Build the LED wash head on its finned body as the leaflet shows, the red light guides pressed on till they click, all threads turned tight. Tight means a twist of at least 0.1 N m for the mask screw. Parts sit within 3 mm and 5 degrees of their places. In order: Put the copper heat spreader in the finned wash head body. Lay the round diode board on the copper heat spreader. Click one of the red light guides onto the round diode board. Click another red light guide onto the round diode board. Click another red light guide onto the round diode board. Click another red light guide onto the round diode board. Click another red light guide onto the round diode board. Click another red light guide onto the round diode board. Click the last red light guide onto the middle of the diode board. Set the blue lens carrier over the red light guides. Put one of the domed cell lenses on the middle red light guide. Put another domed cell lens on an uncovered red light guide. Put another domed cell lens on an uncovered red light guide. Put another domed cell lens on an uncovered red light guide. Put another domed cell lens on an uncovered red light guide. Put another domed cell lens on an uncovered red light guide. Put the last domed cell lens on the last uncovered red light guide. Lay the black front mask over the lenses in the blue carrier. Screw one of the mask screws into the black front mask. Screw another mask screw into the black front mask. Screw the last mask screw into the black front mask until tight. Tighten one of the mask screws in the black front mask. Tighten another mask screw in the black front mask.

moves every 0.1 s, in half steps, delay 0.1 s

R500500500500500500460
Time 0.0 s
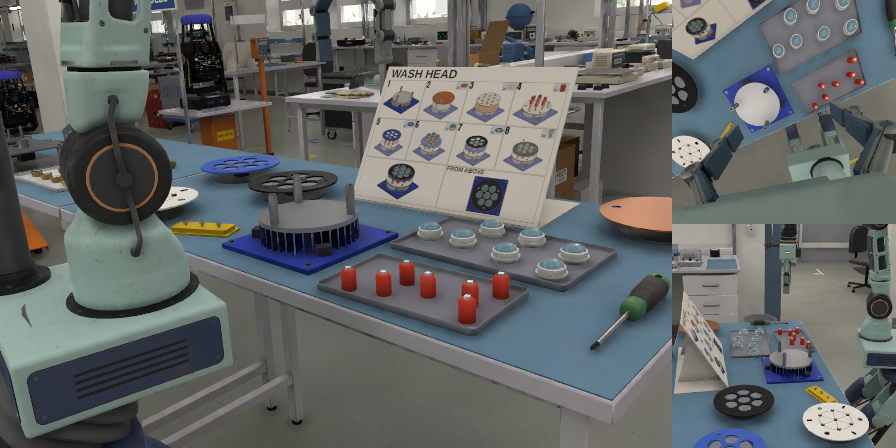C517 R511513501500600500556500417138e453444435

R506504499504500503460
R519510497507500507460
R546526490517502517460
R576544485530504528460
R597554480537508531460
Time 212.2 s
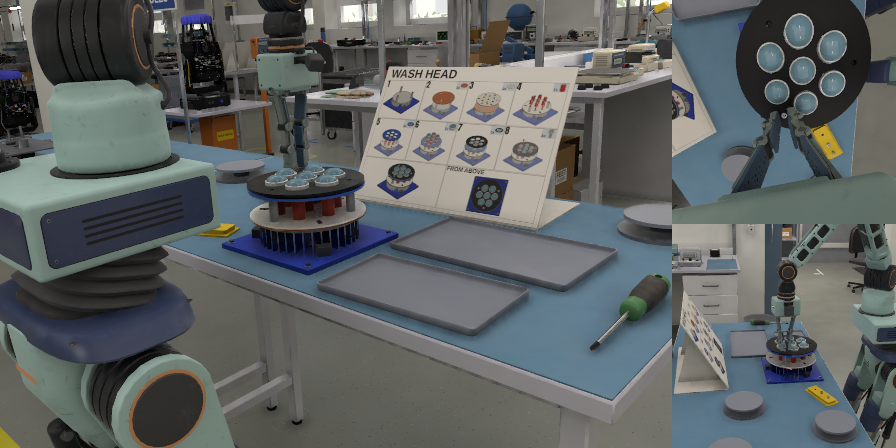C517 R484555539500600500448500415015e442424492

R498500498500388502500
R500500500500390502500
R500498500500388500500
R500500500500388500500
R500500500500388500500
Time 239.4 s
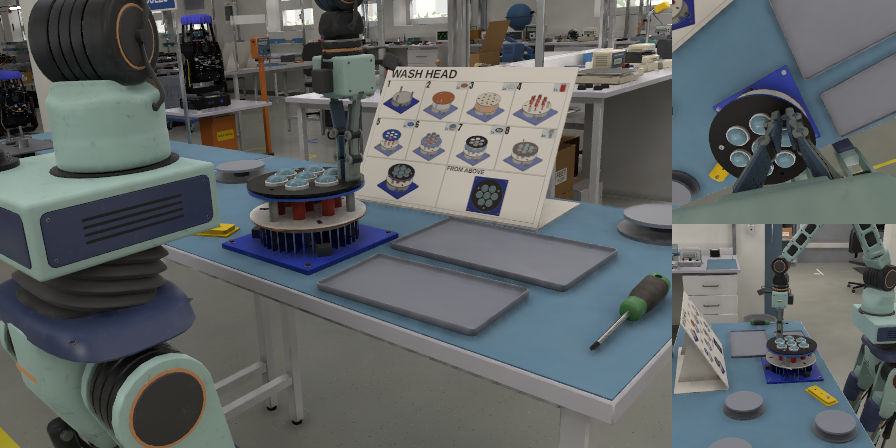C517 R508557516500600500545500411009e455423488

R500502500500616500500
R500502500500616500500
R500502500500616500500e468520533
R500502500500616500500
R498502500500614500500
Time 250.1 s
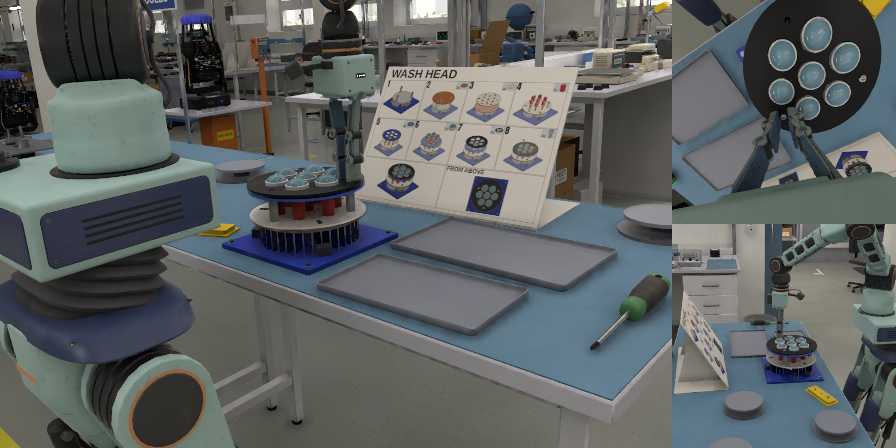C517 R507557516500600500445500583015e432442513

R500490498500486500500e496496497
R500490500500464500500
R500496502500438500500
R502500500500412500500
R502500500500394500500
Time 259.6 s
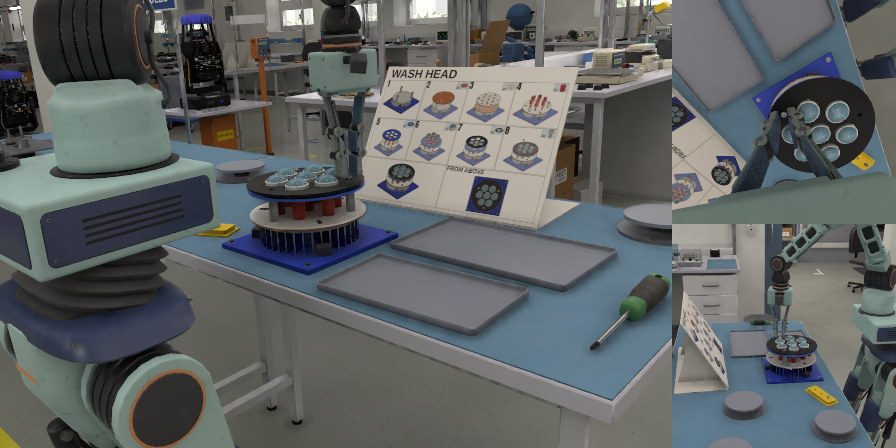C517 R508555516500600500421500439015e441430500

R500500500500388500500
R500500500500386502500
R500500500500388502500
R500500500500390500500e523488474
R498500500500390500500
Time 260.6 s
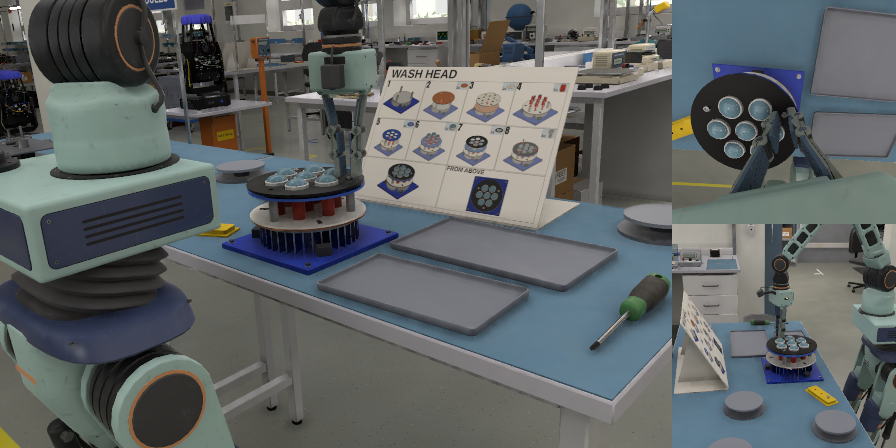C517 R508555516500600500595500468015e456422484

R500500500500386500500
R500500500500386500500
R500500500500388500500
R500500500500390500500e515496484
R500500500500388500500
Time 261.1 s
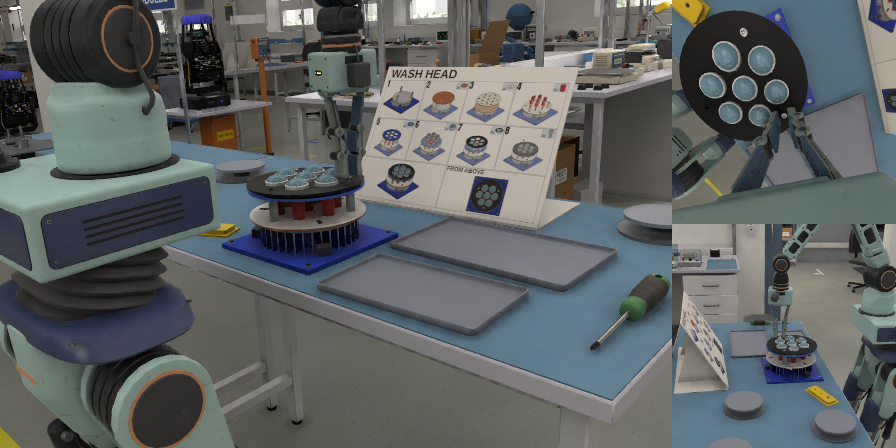C517 R508555516500600500573500569015e462420478

R500500500500388502500
R500500500500388502500
R500500500500390500500
R500500500500404500500e510498488
R500500500500424500500
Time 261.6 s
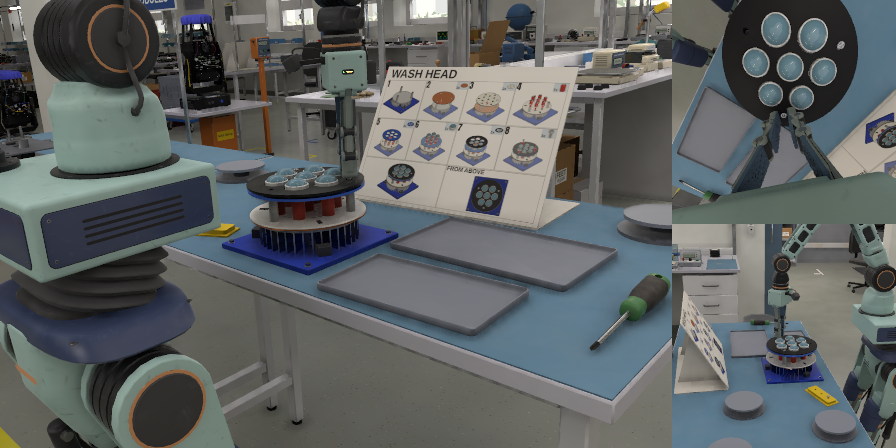C517 R508555516500600500477500597015e467420474

R500502500502450500500
R500504500502470500500
R500508498500486500500e513504496
R500510500e514506498
R500508500500500500500
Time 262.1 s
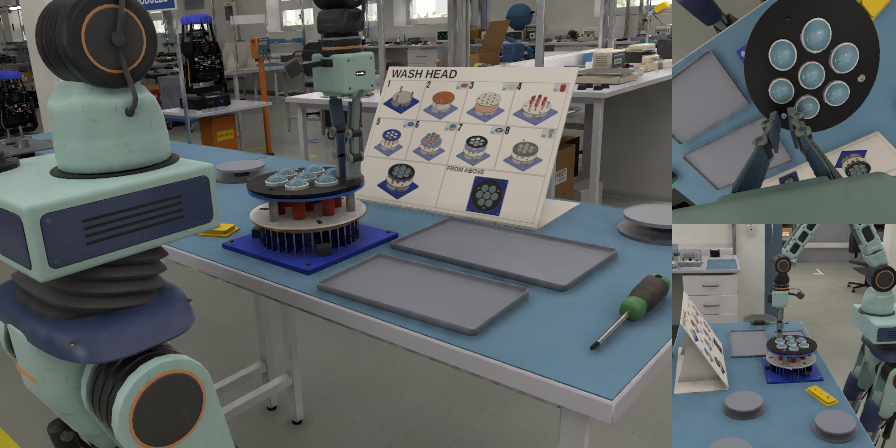C517 R508556516500600500445500583015e469420472

hold
hold
R500502500500500500492
R500502500500500500492
R500500500500500500486
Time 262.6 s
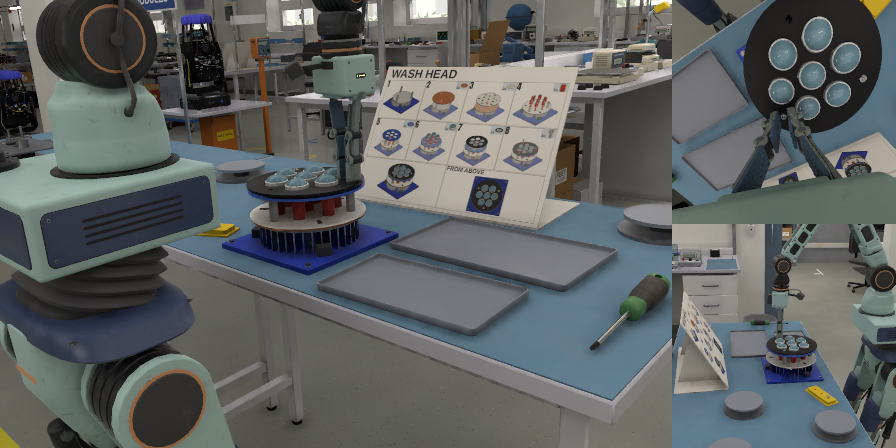C517 R508557516501600500445500583010e470421472

hold
hold
hold
R500500502500516500500
R500500502500546500500
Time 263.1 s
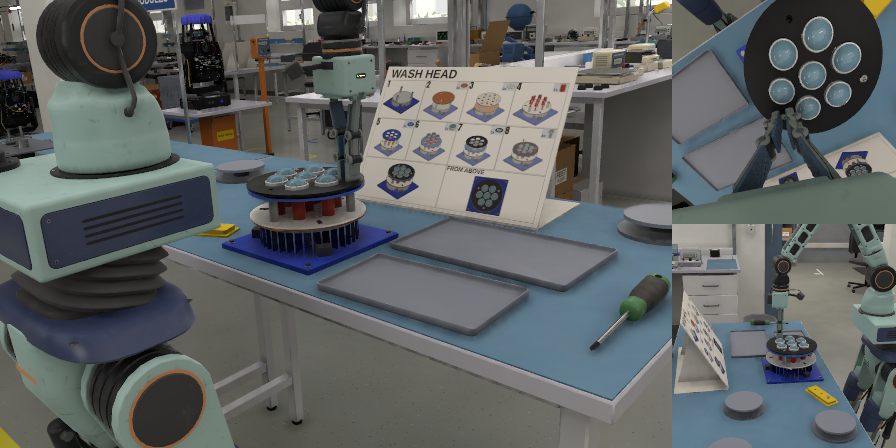C517 R508557516501600500446500584009e470421472

R500500502500576500500
R500500502500600500500
R500500502500612500500
R500500502500616500500
R500500502500614500500
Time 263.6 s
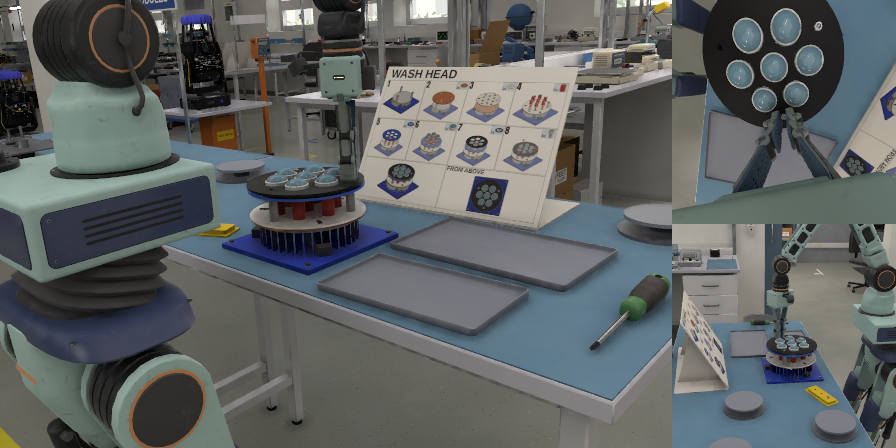C517 R508557516500600500527500596009e467421475

R500500502500616500500
R500500502500616500500e475502524
R500500502500616500500
R500500502500614500500
R500500502500614500500
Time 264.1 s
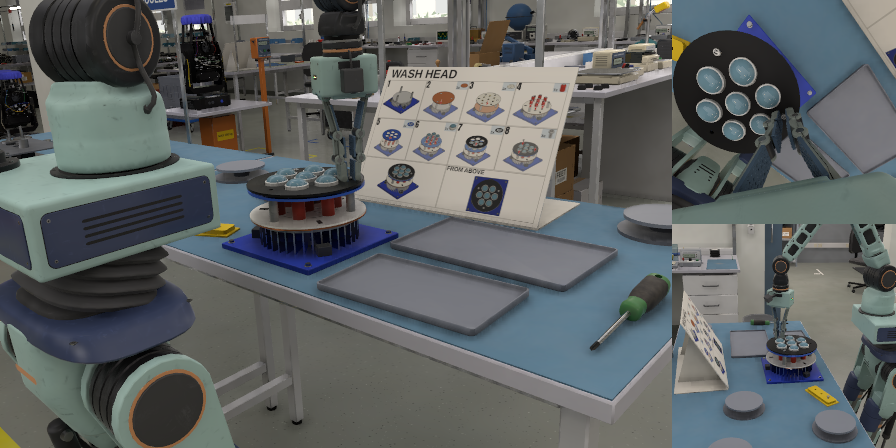C517 R508557516500600500598500519009e461421481

R500500502500616500500
R498500502500618500500
R498500502500616500500e473508528
R498500502500614500500
R498500502500614500500
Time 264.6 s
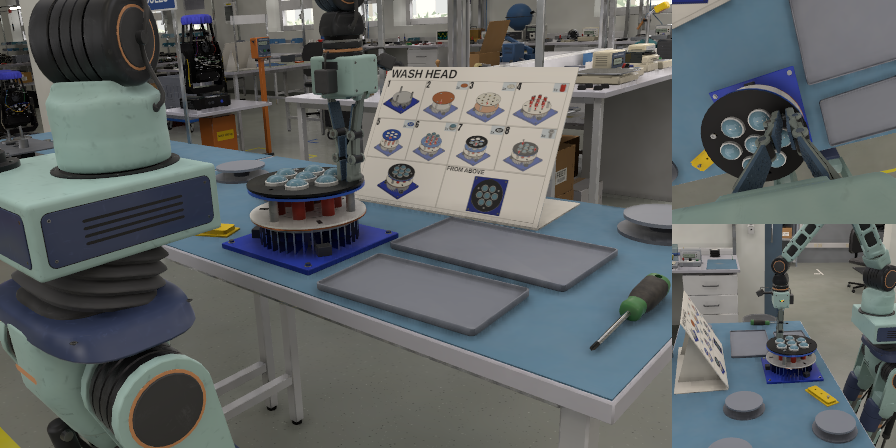C517 R508557516500600500562500421009e455423487

R498500500500616500500
R498500500500614500500
R498500500500616500500e468518533
R498500502500616500500
R498502502500614500500
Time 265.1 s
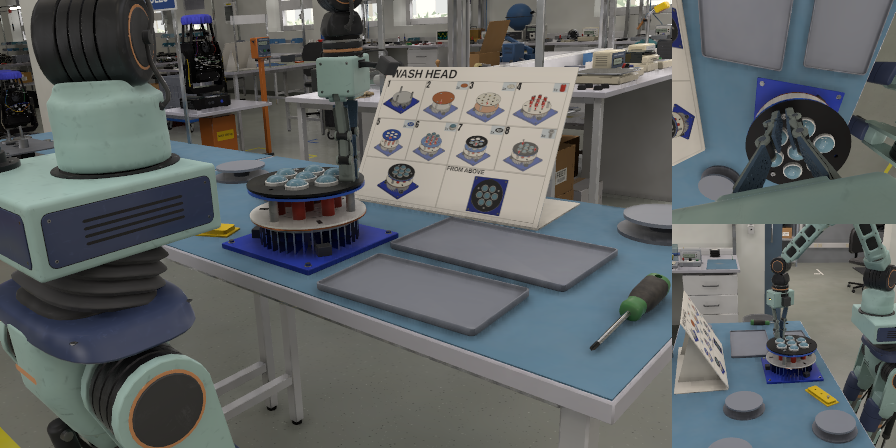C517 R508557516500600500458500409009e448426495

R498502500500616500500
R498502500500614500500
R498502500500616500500e467530539
R498502500500618500500
R498502500498616500500
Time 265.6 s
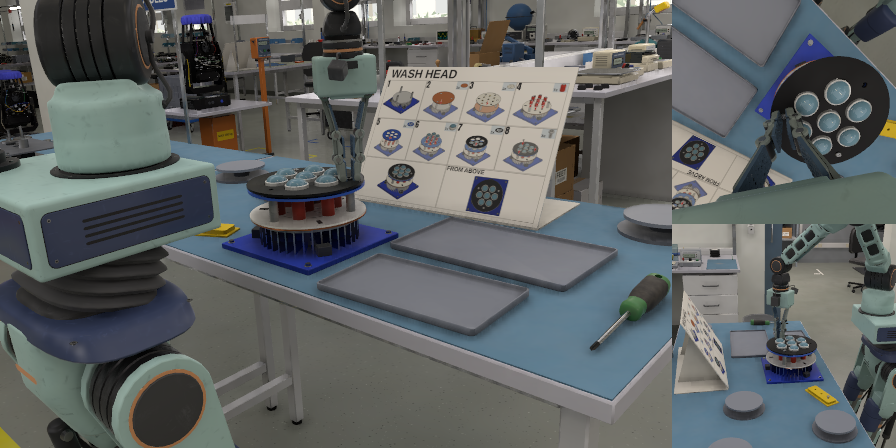C517 R508557516500600501400500497009e440432504

R498502500498616500500
R498502500500606500500
R500502500500590500500e477534528
R500502500500560500500
R500502500500526500500
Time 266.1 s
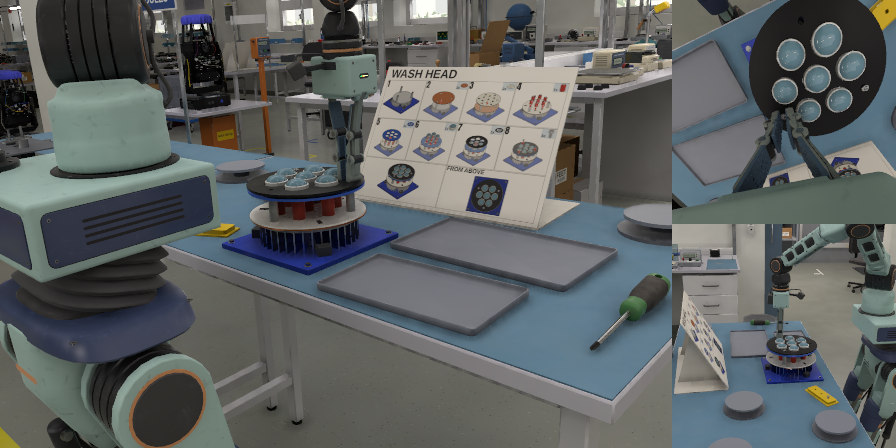C517 R507557516500600501440499580009e432442512

hold
hold
R500502500500500500510
R500502500500500500506
hold
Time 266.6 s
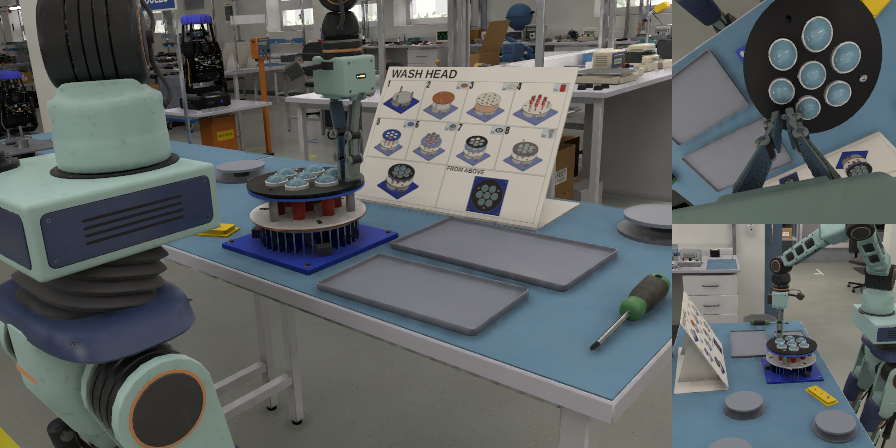C517 R507557516500600501445499584011e432443513

R500502500
hold
hold
R500498500
R498474500500498500500
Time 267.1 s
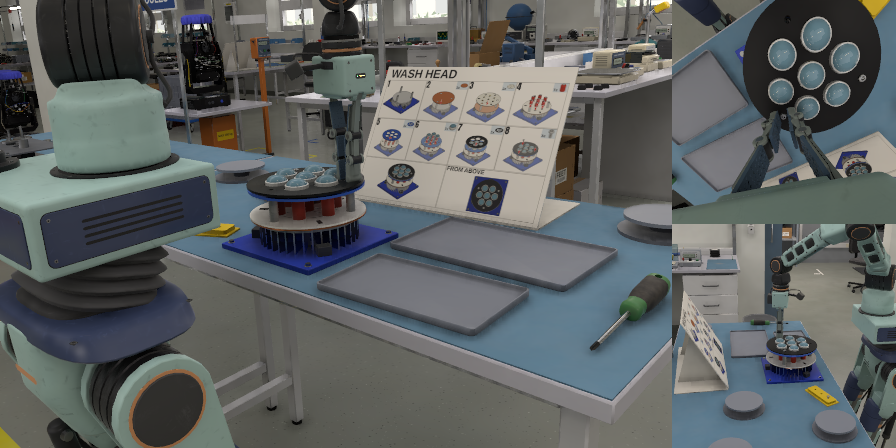C517 R507557516500600501445499584015e432443513

R494452501500494500509
R478454508500476500500
R458472517498456500500
R443488524498442500500
R432496529500430500500
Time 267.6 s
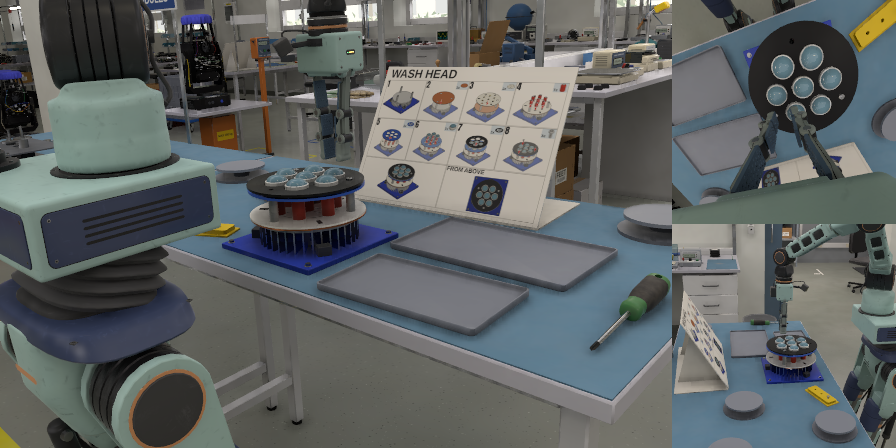C517 R501548519500600500426500568024e426437507

R430500528500428502500
R428500530500426502500e470476462
R427500532500426500500
R430500530500428500500
R428500530500426502500
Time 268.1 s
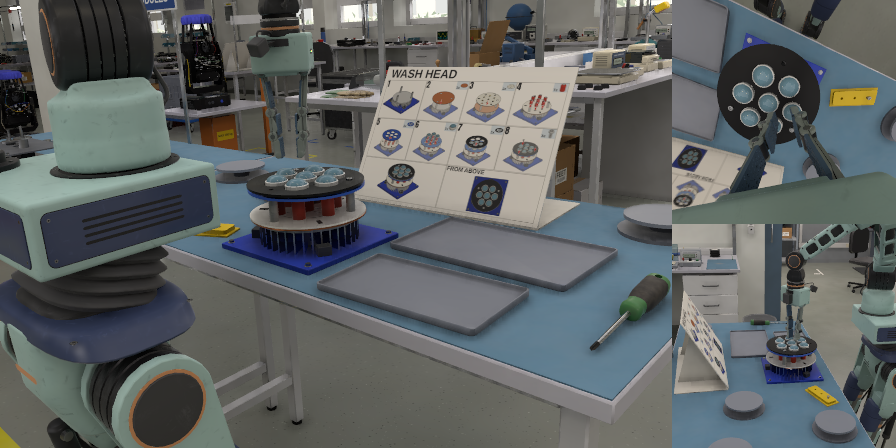C517 R481547527500600500400500504024e416429496

R430500530500426502500
R429500532500426500500
R430500530500428500500
R430500530500428502500
R430502530500428502500
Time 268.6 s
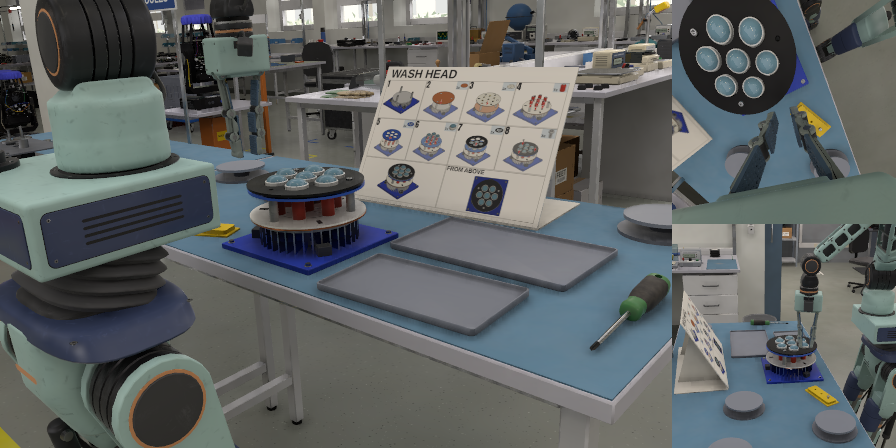C517 R461547535500600500422500438024e413424486

R430518530500428502500
R430536530502428502500e489512514
R430566530502428500500
R430592530500428500500
R432602531500430502500
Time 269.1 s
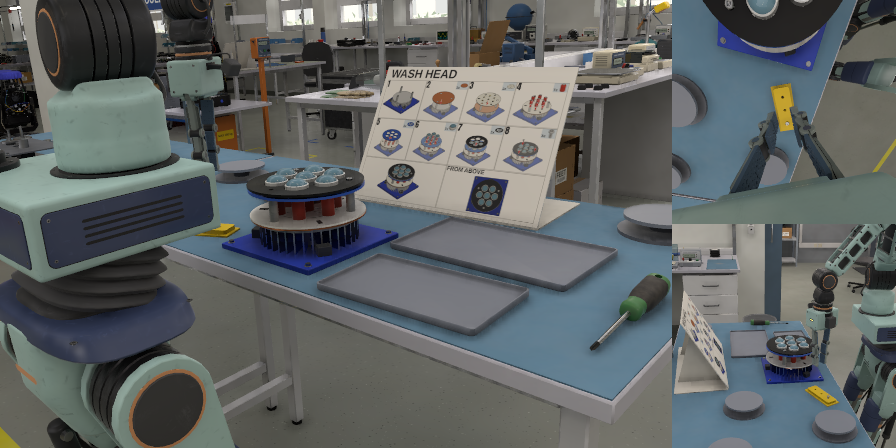C517 R441559544501600500481500402024e410426488

R436598527502434502500
R454572518502450502500
R474542512502472500500
R489518506502488500500
hold
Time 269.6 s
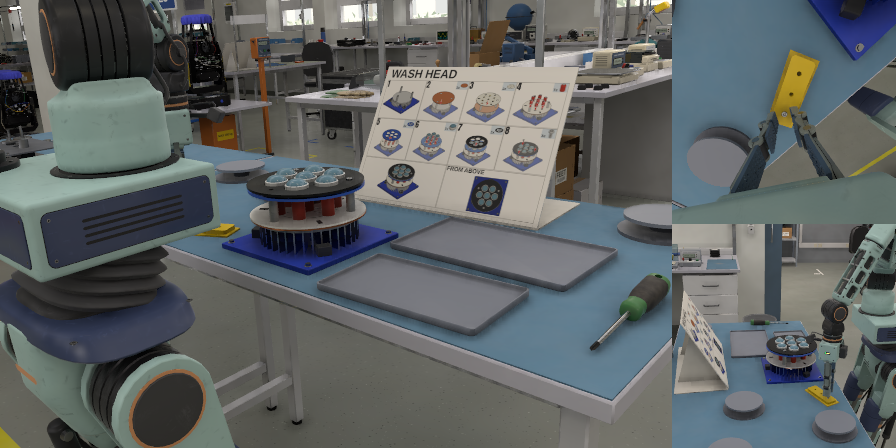C517 R428578550500600500526500404024e408437502

hold
hold
hold
hold
hold
R500508500
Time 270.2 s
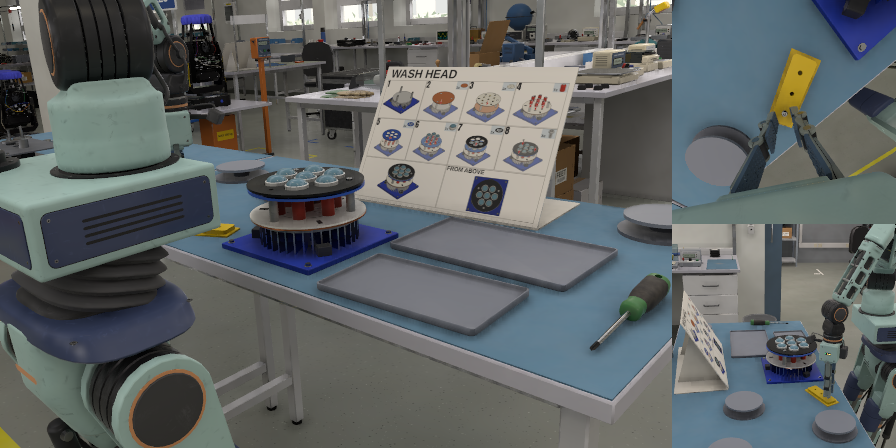C517 R428578549500600500527500404024e408437502

R500514500
R502516500
R502512498
R500508498
hold
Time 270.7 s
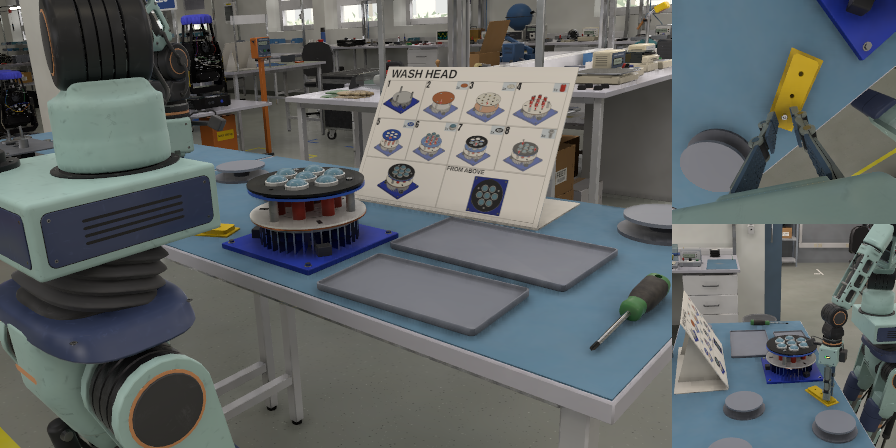C517 R429581549500600500527500404024e409439504

hold
R500500502500500500476
hold
R500500500
hold
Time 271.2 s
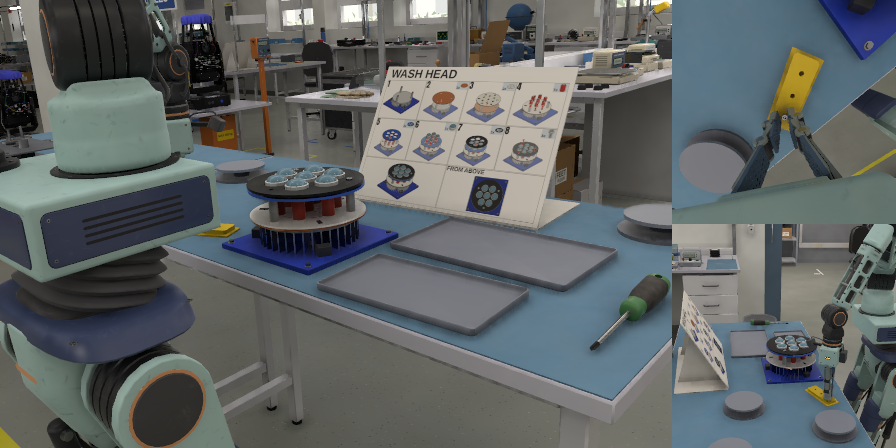C517 R428582550500600500527500404010e409439504

hold
hold
hold
hold
R500496500
R500492500
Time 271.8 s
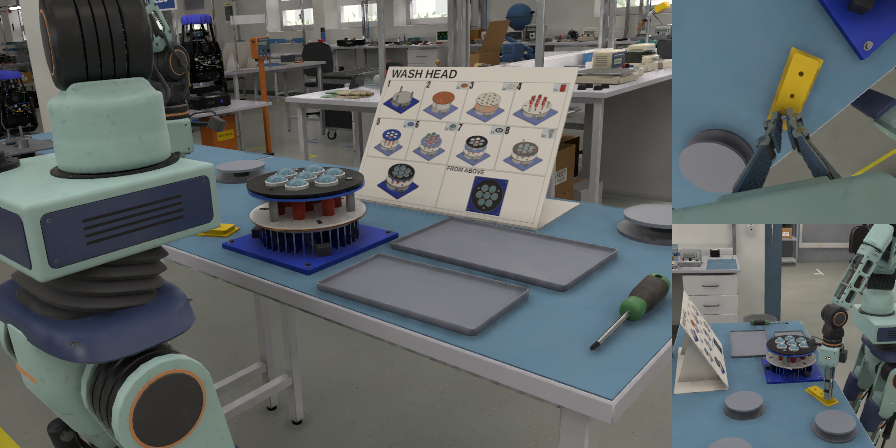C517 R428582549500600500527500404009e409439504

R500488500
R502484498500498500500
R505478495500490500500
R510466492500480500500
R521438483500460500500
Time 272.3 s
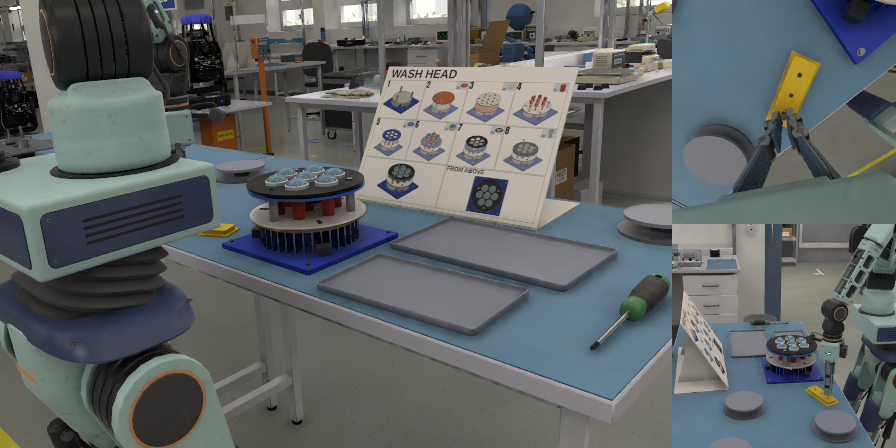C517 R429577549500600500532500405009e409436502

R531412473500440500500
R536396466498428502500e546434423
R537402464498426500500
R536430466498426500500
R538456468498426498500
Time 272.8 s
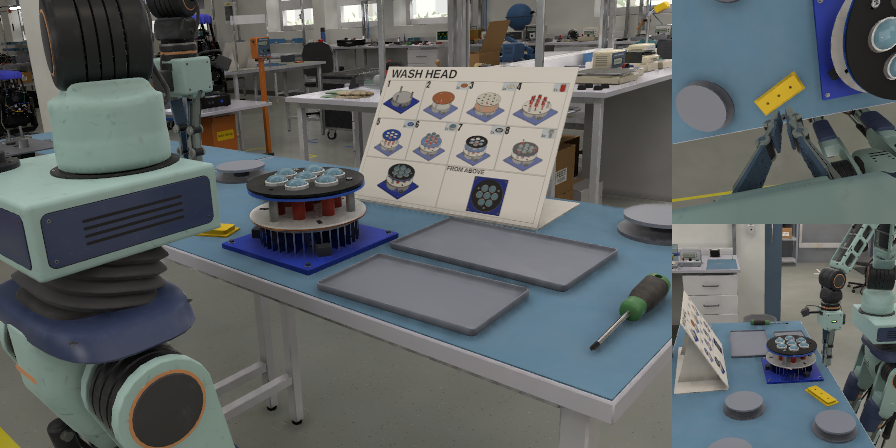C517 R438553541499600501580501440009e421421484

R538482468498428498500
R536496468498426500500
R536502468498426500500
R536500468500428500500
R536500468500428500500
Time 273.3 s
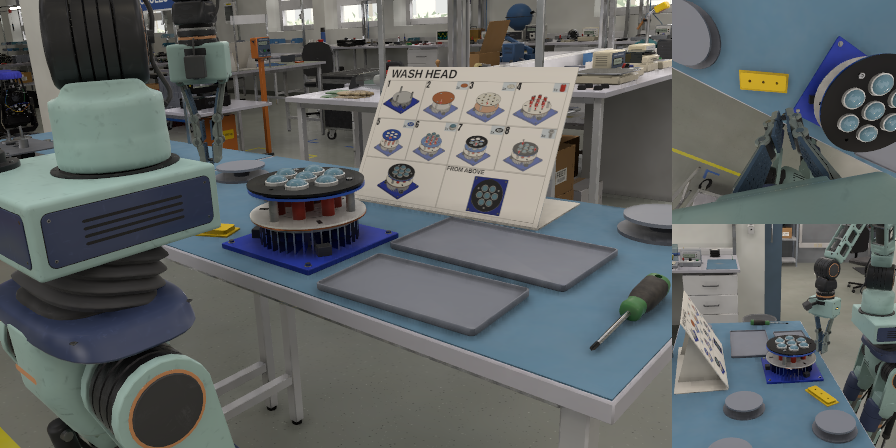C517 R449549532500600500600500506009e431415475

R538500466498426500500
R538500468498426500500
R534500467500428500500
R536500468500426498500
R536500466500426498500
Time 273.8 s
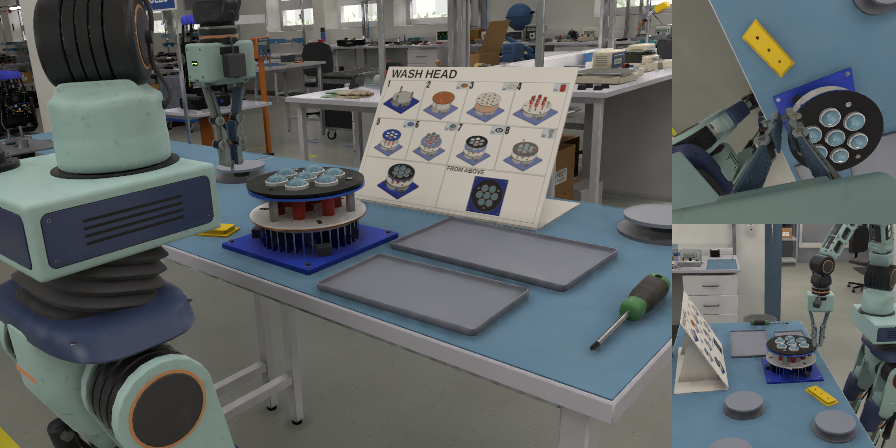C517 R459549522500600500572500570009e438413469

R536500468500428500500
R536500466498426500500
R536500466498426500500
R536500466500426500500
R538500468500428500500
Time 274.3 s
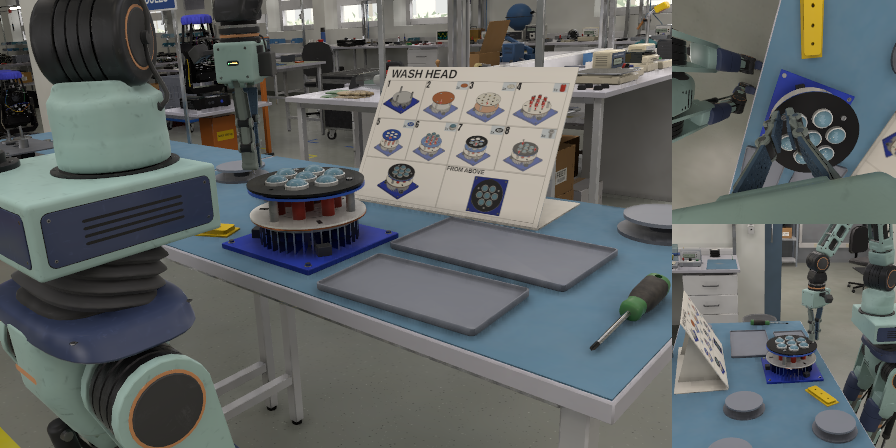C517 R469549513500600500510500600009e442412464

R534502469500430500500e505498495
R524516480498450498500e504502511
R514528488498470498500e508506524
R507520495500486500500e507506517
R502506498
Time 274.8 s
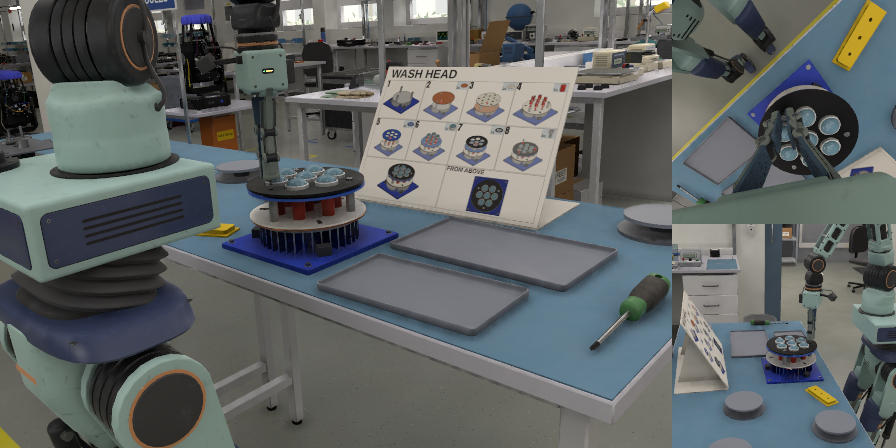C517 R476553507500600500464500593009e445412465

hold
hold
hold
hold
hold
R500502500500480500500
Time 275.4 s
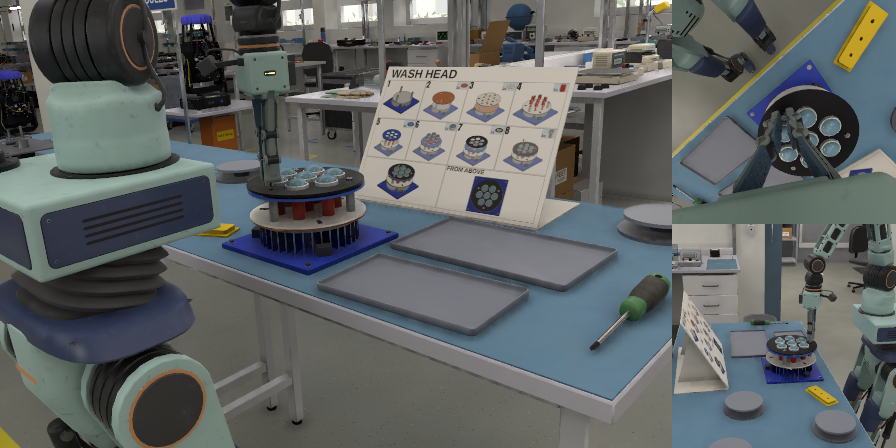C517 R476553507500600500463500593009e445412465

R500502500500460500500
R500502500500462500500
R500504500500472500500
R500510500500486500500
R500514500
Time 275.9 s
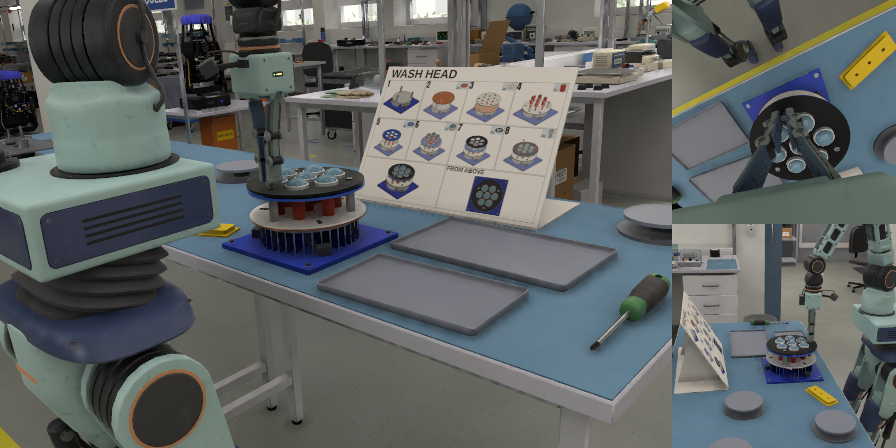C517 R476554507500600500439500579009e446412466

R500514500
R500510500
R500506500
hold
hold
